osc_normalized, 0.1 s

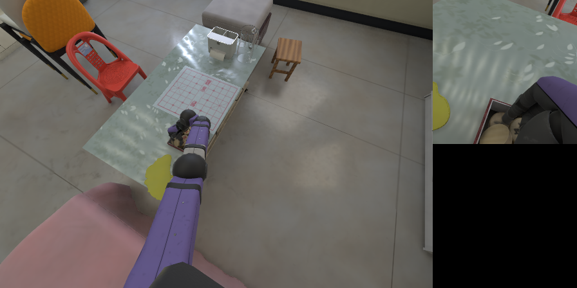R 419 375 50, -35 -17 -92, 10 97 -22, 26, tips 16 16 121, 15 79 123, 6 36 87, -9 31 78, -18 32 70. Base. Camera 249 26 815, 32 17 -93, 47 -88 0

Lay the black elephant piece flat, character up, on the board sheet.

[-0.006, 0.000, -0.011, 0.000, 0.000, 0.000, 0.43, 0.000, 0.000, 0.000, 0.000, 0.000, 0.000, 0.000, 0.000, 0.000, 0.000, 0.000, 0.000, 0.000, 0.000, 0.000, 0.000, 0.000, 0.000]
